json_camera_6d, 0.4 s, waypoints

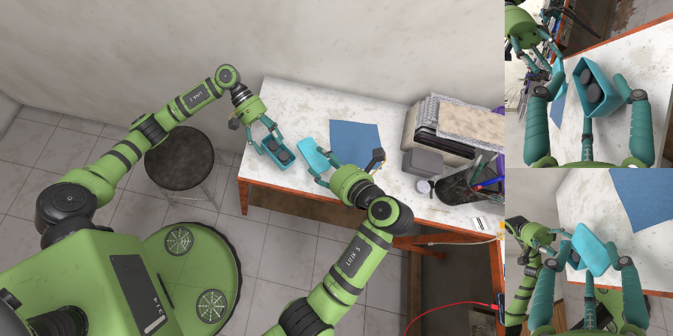R 186 -17 643, -34 -47 82, 91 7 42, 60. L 63 -69 702, 57 81 12, -80 52 29, 80. Camera 679, 2 -33 -94
{"right": {"position": [0.186, -0.017, 0.643], "rotation": [0.256, -0.879, -0.402, 0.907, 0.074, 0.416], "gripper": 0.060}, "left": {"position": [0.063, -0.069, 0.702], "rotation": [-0.168, 0.265, -0.949, -0.803, 0.522, 0.288], "gripper": 0.080}}

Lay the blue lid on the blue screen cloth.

{"right": {"position": [0.233, -0.036, 0.658], "rotation": [0.457, -0.779, -0.429, 0.885, 0.349, 0.308], "gripper": 0.054}, "left": {"position": [0.046, -0.090, 0.697], "rotation": [-0.167, 0.265, -0.950, -0.803, 0.522, 0.287], "gripper": 0.080}}
